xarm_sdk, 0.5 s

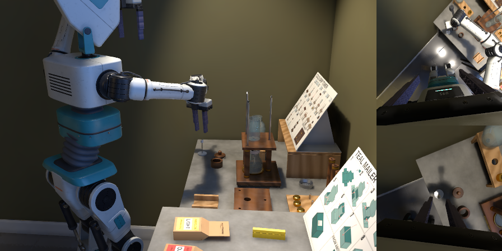R 587 -148 862, 11 1 -99, 11 -99 0, 42. L 302 4 1351, 0 0 -100, 0 -100 0, 128. Base. Camera -773 -1398 1555, 67 66 -34, 69 -72 -3
right.set_servo_cartesian([586.5, -147.7, 862.2, 179.9, -6.1, 6.6])
right.set_gripper_position(279)
left.set_servo_cartesian([302.4, 3.8, 1350.6, 179.9, -0.1, 0.1])
left.set_gripper_position(850)
base.move(0.0, 0.0, 0.0)

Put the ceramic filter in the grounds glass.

right.set_servo_cartesian([588.9, -146.7, 827.8, 179.9, -6.1, 6.6])
left.set_servo_cartesian([302.4, 3.5, 1350.6, 179.9, -0.1, 0.0])
